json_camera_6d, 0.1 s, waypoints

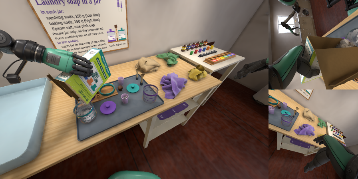R 409 -11 317, 0 72 70, -21 -68 70, 96, tips 15 -12 123, 21 106 124, 4 106 125, -13 107 122, -28 104 102. L -228 -83 428, 31 3 95, -90 -32 31, 49, tips 16 -13 125, 21 -77 125, 4 -77 125, -12 -76 121, -27 -75 109. Base. Head 3 37. Camera 498, -1 -72 -70
{"right": {"position": [0.409, -0.011, 0.317], "rotation": [-0.979, 0.144, -0.146, -0.205, -0.682, 0.702], "gripper": 0.096, "thumb": [0.015, -0.012, 0.123], "index": [0.021, 0.106, 0.124], "middle": [0.004, 0.106, 0.125], "ring": [-0.013, 0.107, 0.122], "little": [-0.028, 0.104, 0.102]}, "left": {"position": [-0.228, -0.083, 0.428], "rotation": [-0.315, 0.946, 0.076, -0.896, -0.323, 0.305], "gripper": 0.049, "thumb": [0.016, -0.013, 0.125], "index": [0.021, -0.077, 0.125], "middle": [0.004, -0.077, 0.125], "ring": [-0.012, -0.076, 0.121], "little": [-0.027, -0.075, 0.109]}, "base": [0.000, 0.000, 0.000], "head": [0.050, 0.645]}

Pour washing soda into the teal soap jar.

{"right": {"position": [0.409, -0.011, 0.315], "rotation": [-0.978, 0.149, -0.145, -0.208, -0.683, 0.701], "gripper": 0.096, "thumb": [0.015, -0.012, 0.123], "index": [0.021, 0.106, 0.124], "middle": [0.004, 0.106, 0.125], "ring": [-0.013, 0.107, 0.122], "little": [-0.028, 0.104, 0.102]}, "left": {"position": [-0.227, -0.083, 0.426], "rotation": [-0.312, 0.946, 0.088, -0.896, -0.324, 0.304], "gripper": 0.034, "thumb": [0.013, -0.044, 0.117], "index": [0.020, -0.062, 0.123], "middle": [0.005, -0.068, 0.123], "ring": [-0.012, -0.073, 0.120], "little": [-0.026, -0.074, 0.109]}, "base": [0.000, 0.000, 0.000], "head": [0.049, 0.645]}
